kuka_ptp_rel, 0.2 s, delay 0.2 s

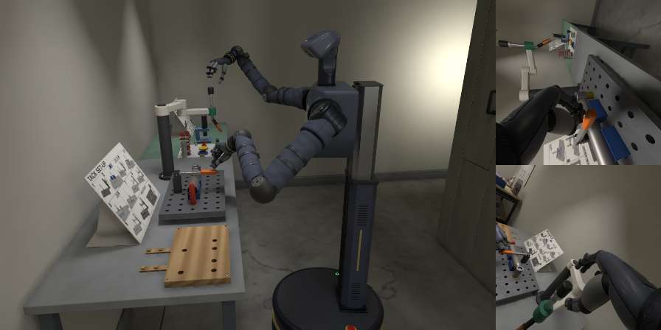R joints 80 51 -8 55 92 -104 -45, 568 -458 1282, 30 38 -88, 54 69 48, 62, tips 15 8 124, 24 85 125, 6 85 125, -10 40 66, -21 39 60. L joints 47 30 -61 121 27 -65 -20, 518 10 961, 68 10 -72, -15 99 -1, 0, tips 17 -50 119, 24 -56 125, 6 -50 123, -10 -43 56, -22 -42 51. Torso joints 708. Base. Camera 248 1463 1495, 8 -94 -34, -100 -7 -3

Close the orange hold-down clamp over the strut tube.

R: PTP_REL {A1 -0.10, A2 -0.06, A3 -0.01, A4 0.42, A5 0.00, A6 0.06, A7 0.32}
R: GRIP(62.2)
L: PTP_REL {A1 -1.38, A2 0.30, A3 -0.53, A4 -0.66, A5 -1.64, A6 1.71, A7 -0.03}
L: GRIP(5.4)
SET_base({forward 0.0, left 0.0, turn_left -0.04})
